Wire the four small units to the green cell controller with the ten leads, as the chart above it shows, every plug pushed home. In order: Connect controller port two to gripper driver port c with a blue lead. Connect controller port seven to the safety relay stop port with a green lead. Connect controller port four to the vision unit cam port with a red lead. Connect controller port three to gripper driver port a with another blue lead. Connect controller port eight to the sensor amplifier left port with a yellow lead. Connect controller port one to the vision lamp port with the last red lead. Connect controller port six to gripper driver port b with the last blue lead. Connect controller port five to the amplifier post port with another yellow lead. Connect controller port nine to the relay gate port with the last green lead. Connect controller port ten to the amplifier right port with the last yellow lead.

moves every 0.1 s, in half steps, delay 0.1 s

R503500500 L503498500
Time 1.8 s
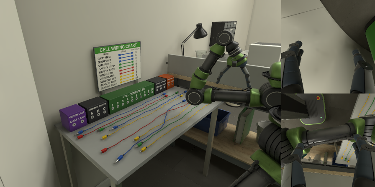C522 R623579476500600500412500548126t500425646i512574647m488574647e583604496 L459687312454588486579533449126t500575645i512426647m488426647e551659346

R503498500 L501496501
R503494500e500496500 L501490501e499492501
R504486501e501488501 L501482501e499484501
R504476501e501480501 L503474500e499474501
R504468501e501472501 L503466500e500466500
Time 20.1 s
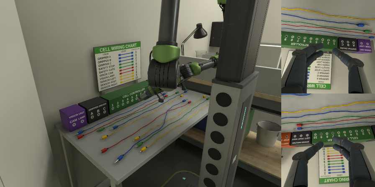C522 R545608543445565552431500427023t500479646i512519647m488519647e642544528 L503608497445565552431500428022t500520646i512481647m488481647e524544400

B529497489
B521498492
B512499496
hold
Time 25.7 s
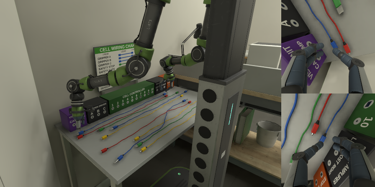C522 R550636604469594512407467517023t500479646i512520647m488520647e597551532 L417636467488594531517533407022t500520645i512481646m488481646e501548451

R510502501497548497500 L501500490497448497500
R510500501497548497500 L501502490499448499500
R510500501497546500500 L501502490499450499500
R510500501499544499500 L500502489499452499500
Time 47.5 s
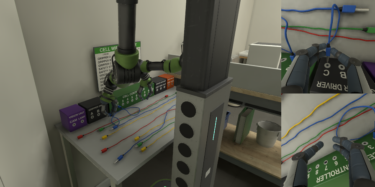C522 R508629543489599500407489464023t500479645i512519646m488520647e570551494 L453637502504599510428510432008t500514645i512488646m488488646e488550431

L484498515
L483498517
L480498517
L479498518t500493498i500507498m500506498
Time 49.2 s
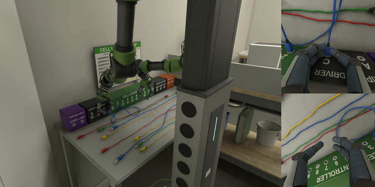C522 R508628543488599500407489464023t500479645i512519646m488520647e570551494 L445637508505599510427510432008t500512644i512487646m488488646e484547441

Lt500503500i500498500m500497500
Lt500503500i500497500m500496500
L501496499t500503500i500497500m500496500
R508498503500504500500 L511478489m500496501
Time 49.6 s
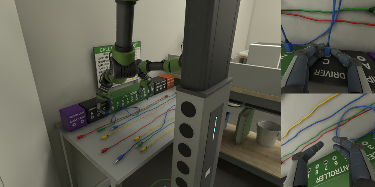C522 R508629543489599500407489464023t500479645i512519646m488520647e570551495 L445637508505599509427510432013t500515644i512484646m488486646e484547440

R515500507500512500500 L524458473500496500500m500496501
R524500516500520500500 L532454447500486500500
R531500517501526501500 L532462421500474500500t500501500i500499500m500498500
R535500522501530501500 L519478411501462501500t500502501
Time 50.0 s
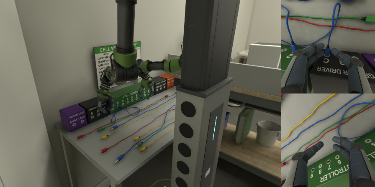C522 R510629545489599500405489470023t500479645i512519646m488520647e571551494 L448632504504599510430510430018t500517644i512482647m488482647e486549435

R539500523501532501500 L502490414501454501500t500503501i500499500
R539500526500534500500 L488496425500450500500i500499500
R541500527500534500500 L480500433501448499500
R539500529500534500500 L474500439500448500500i500499500
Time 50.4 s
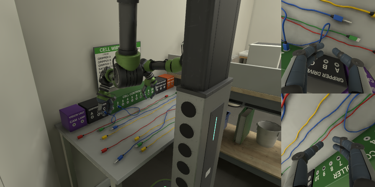C522 R516629549488599503402489487023t500479645i512519646m488520647e572551494 L449630491501599512449511415021t500520645i512481647m488481646e490551424

R541500527501534501500 L472500440500448500500
R539500526501534501500 L472498440501448501500
R541500524503534500500 L474498439501448501500
R539500526501534501500 L472498437501450501500
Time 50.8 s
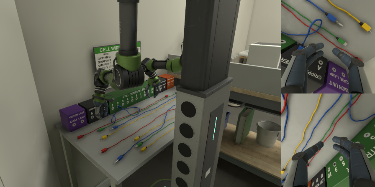C522 R522629553488599505401488505023t500479645i512519646m488520647e572551493 L444630482498599512475511404022t500520645i512481647m488481646e491551420

R539500526500534500500 L472500440500450500500
R541500527500534500500 L471500439500450500500
R541500527500534500500 L471500442500448500500
R541500527501534501500 L472498440501448501500
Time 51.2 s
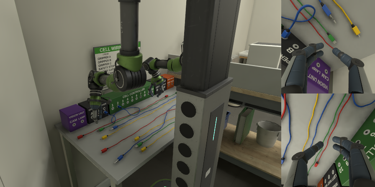C522 R528629558489599507404487524023t500479645i512519646m488520647e571551493 L439630472495599512502512401022t500520645i512481647m488481646e492551417

R541500527501534501500 L472500440501448501500
R539500526503534500500 L474500439501448501500
R539500526501534499500 L472500440500450500500
R539500526500534500500 L471498442500450500500
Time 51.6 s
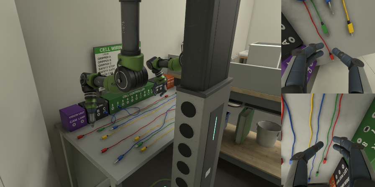C522 R535629562490599510410487541023t500479645i512519646m488520647e571551494 L435630463491599511531513406022t500520645i512481647m488481646e494551415

R539500526500534500500 L471498442501450501500
R538500524501532501500 L472498443501450501500
R534500520501528501500 L475500443501452501500
R528500517501522501500 L478500452501458501500
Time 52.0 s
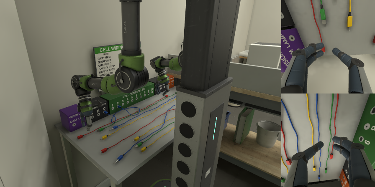C522 R540630567492599512419486557023t500479645i512519646m488520647e570551496 L430630454488599509555514418022t500520645i512481647m488481646e495551414

R521500513500516500500 L483500460501468501500
R513498507500510500500 L490498476501480501500
hold
hold
